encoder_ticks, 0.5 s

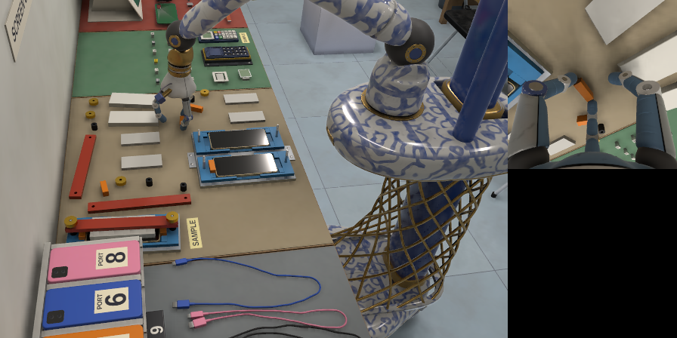R joints 8 56 -15 82 20 41 35, 596 -164 20, 7 -1 -100, 40 -92 3, 54, tips 0 -35 147, 31 18 147, -30 17 147. Torso joints 580. Base. Camera 670 1032 892, -19 -73 -66, -98 19 7
2138,2687,1879,2981,2277,2509,2449,54,0,-35,147,31,18,147,-30,17,147,580,0,0,2048

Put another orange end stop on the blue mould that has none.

2138,2687,1879,2981,2277,2510,2449,38,0,-26,145,21,12,145,-22,13,145,580,0,0,2048
